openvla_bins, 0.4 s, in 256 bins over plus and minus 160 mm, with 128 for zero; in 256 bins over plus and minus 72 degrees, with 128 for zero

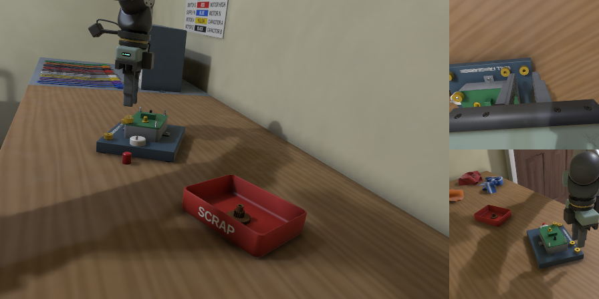R -220 -117 815, -14 94 31, 1 -32 95, 27. Camera 256, 14 -94 -32

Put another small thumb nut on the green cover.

124 151 136 128 128 128 62
